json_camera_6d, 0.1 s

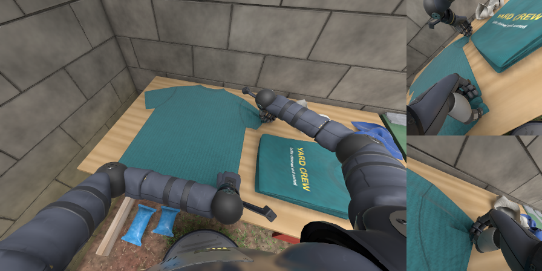R 302 -84 793, 0 62 79, 73 -54 42, 0, tips 17 47 120, 21 58 125, 5 54 124, -12 53 122, -28 55 110. L 98 205 566, 0 61 79, -28 76 -59, 31, tips 15 -22 125, 21 -67 126, 4 -68 125, -12 -65 122, -28 -65 109. Base. Head -10 52. Camera 1389, 0 -62 -79
{"right": {"position": [0.302, -0.084, 0.793], "rotation": [-0.678, -0.578, 0.454, 0.735, -0.535, 0.417], "gripper": 0.000, "thumb": [0.017, 0.047, 0.120], "index": [0.021, 0.058, 0.125], "middle": [0.005, 0.054, 0.124], "ring": [-0.012, 0.053, 0.122], "little": [-0.028, 0.055, 0.110]}, "left": {"position": [0.098, 0.205, 0.566], "rotation": [0.959, 0.223, -0.174, -0.283, 0.757, -0.590], "gripper": 0.031, "thumb": [0.015, -0.022, 0.125], "index": [0.021, -0.067, 0.126], "middle": [0.004, -0.068, 0.125], "ring": [-0.012, -0.065, 0.122], "little": [-0.028, -0.065, 0.109]}, "base": [0.000, 0.000, 0.000], "head": [-0.173, 0.908]}

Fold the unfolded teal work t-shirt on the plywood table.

{"right": {"position": [0.302, -0.084, 0.794], "rotation": [-0.679, -0.577, 0.454, 0.734, -0.534, 0.419], "gripper": 0.000, "thumb": [0.019, 0.065, 0.111], "index": [0.020, 0.042, 0.118], "middle": [0.005, 0.048, 0.121], "ring": [-0.012, 0.052, 0.122], "little": [-0.028, 0.054, 0.110]}, "left": {"position": [0.099, 0.204, 0.570], "rotation": [0.959, 0.223, -0.173, -0.283, 0.755, -0.592], "gripper": 0.020, "thumb": [0.015, -0.028, 0.125], "index": [0.021, -0.060, 0.126], "middle": [0.004, -0.063, 0.125], "ring": [-0.012, -0.060, 0.122], "little": [-0.027, -0.059, 0.109]}, "base": [0.000, 0.000, 0.000], "head": [-0.173, 0.908]}
